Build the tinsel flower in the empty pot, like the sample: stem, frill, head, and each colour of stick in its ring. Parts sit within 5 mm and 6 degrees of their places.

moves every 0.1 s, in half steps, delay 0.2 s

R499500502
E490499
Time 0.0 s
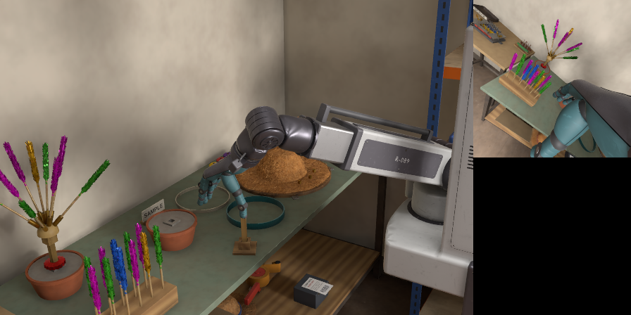C524 R486652521500600500418500558093t515490622i521603619m504605623r487605619l472601598e532611518

E464497
E431494
E404492
E394491
R500498504 E406492
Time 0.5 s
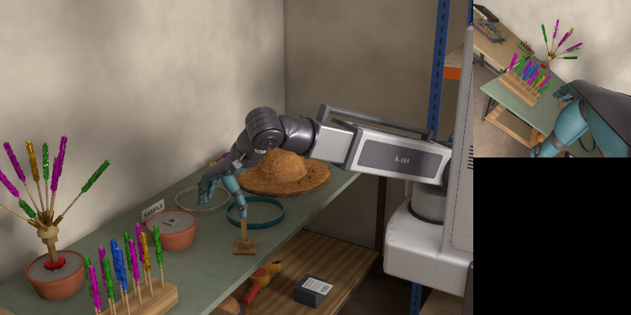C524 R486652521500600501418500558093t515490622i521603619m504605623r487605619l472601598e532611518

E436495
hold
hold
hold
hold
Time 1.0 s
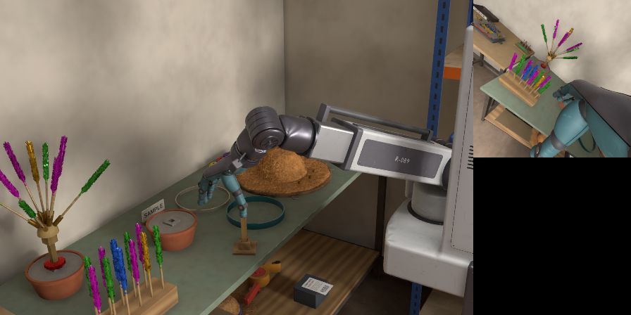C524 R486652521500600501418500558093t515490622i521603619m504605623r487605619l472601598e532611518

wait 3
Ri499500500m500496501r500499500
Ri497500500m500479500r500485503l500495503
Ri496500500m501449487r500456498l502473507
Ri496500500m502442471r503435474l506447497
Ri497500500m502458470r504445459l509441476
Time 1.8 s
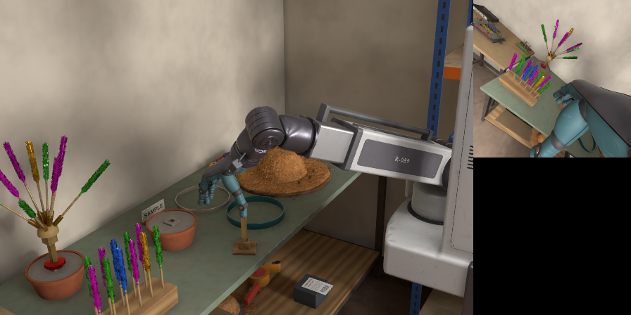C524 R486652521500600501418500558087t515490622i519603619m504581623r487588622l472593603e532611518

Rm501481479r504471466l507460469
Rr502491480l505483474
Rm500496493r500498493l502495488
R500500506t500501500i500499500r500499495l502498494
R502508524500504500500t500505500i500496501
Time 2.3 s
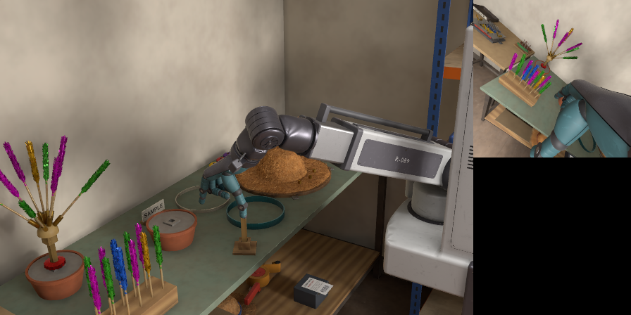C524 R486652521500600501418500558066t515490622i516603619m506538591r491532581l481533573e532611518

R504516548500510500500t500508500i500493502
R507526576500520500500t500510500i499491503
R509530597500528500500t500511500
R509534606500532500500t500511500i500494501
R509536609500534500500t500511500i500494501
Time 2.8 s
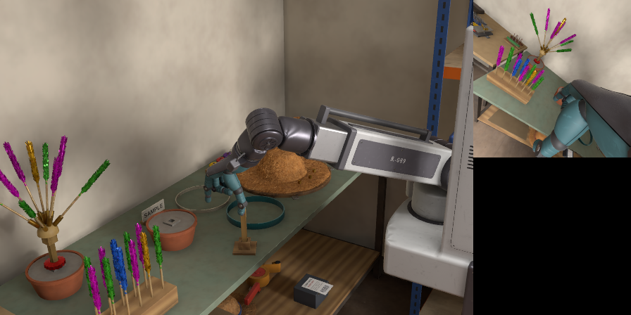C524 R487657535500600500426500568049t515501622i515594621m506536587r491532579l482532571e532615528

R511538607500534500500t500509500i500492501
R511538607500536500500t500507500i500492501
R511538607500536500500t500505500i500491501
R509538606501534499500t500504500i500490501
R508538607503532500500t500504500
